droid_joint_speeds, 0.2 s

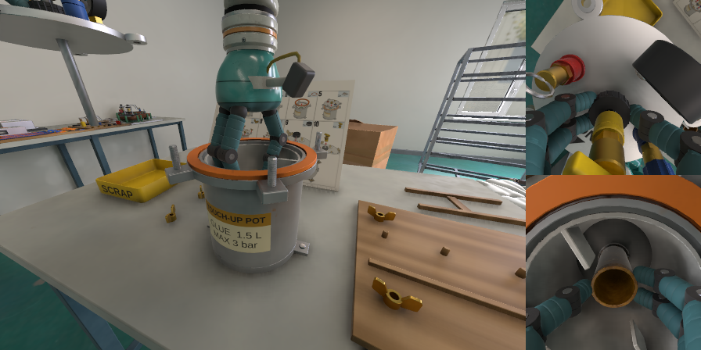R joints 105 21 -80 82 96 -85 -65, 426 88 121, 0 -1 -100, -84 54 0, 37, tips 0 -28 145, 12 26 147, -12 26 147. L joints 111 87 -75 91 -69 107 -26, 439 377 336, 0 0 -100, 54 -84 0, 27, tips 0 21 144, 12 -23 146, -12 -23 146. Torso joints 476. Base. Head 13 24. Camera 198 22 223, 89 21 -41, 23 -97 0

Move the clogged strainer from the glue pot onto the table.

[0.14, 0.04, 0.13, -0.04, 0.12, -0.17, -0.03, 0.83, 0.000, 0.000, 0.000, 0.000, 0.000, 0.000, 0.000, 0.000, 0.000, 0.00, 0.00, 0.00, 0.00, 0.00, 0.00, 0.00, 0.91, 0.000, 0.000, 0.000, 0.000, 0.000, 0.000, 0.000, 0.000, 0.000, 0.000, 0.000, 0.000, 0.00, 0.00, 0.00]
